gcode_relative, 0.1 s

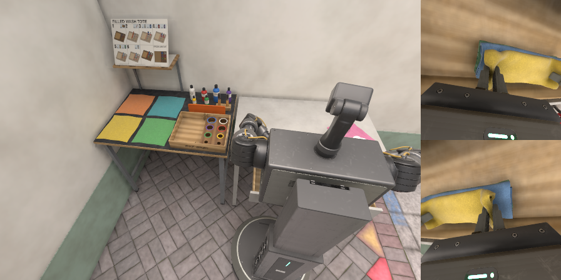R 272 -189 724, -1 22 -98, 6 -97 -22, 9. L 259 11 724, 1 -22 -97, 6 -97 22, 10. Base. Camera -435 239 1855, 64 20 -74, 23 -97 -6

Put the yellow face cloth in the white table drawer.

T1 G91 G1 X0.6 Y-0.3 Z-2.7 A0.0 B0.0 C0.0 S5.4
T2 G91 G1 X-0.2 Y0.3 Z-2.2 A0.0 B0.0 C0.0 S5.3
